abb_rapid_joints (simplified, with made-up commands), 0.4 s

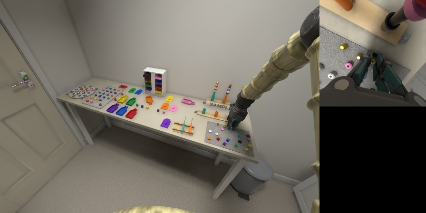R joints 129 10 -9 93 2 -34 -10, 787 -386 826, 0 0 -100, -7 -100 0, 14. Torso joints 595. Camera 136 12 1456, 78 11 -62, 14 -99 0
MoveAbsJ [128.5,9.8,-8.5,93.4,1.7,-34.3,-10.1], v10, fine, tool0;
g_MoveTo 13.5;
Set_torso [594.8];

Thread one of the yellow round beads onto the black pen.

MoveAbsJ [132.5,8.6,-9.6,93.4,2.1,-38.1,-8.3], v150, fine, tool0;
g_MoveTo 0.0;
